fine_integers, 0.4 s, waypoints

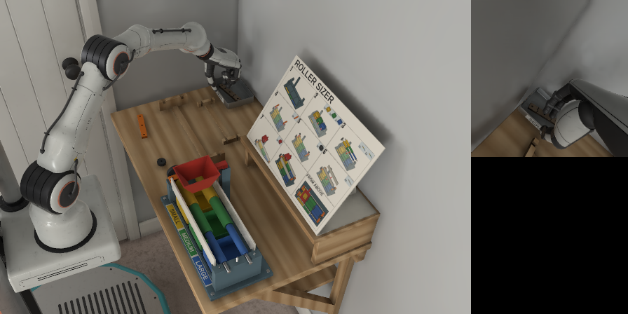R 708 451 53, 0 1 -100, 98 21 0, 28, tips 21 42 176, 33 91 178, 9 91 178, -14 57 94, -30 55 85. Base. Camera 135 -995 1232, 28 65 -71, 92 -39 2
70830,45110,5291,-19770,-24358,-51,2767,2062,4201,17616,3341,9104,17820,926,9092,17834,-1380,5680,9356,-3015,5516,8458,0,0,0

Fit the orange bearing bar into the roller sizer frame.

70796,45133,5295,-19750,-24345,12,3833,2062,3002,17916,3241,10605,18120,826,8293,17334,-1388,5682,9302,-2975,5503,8466,0,6,1
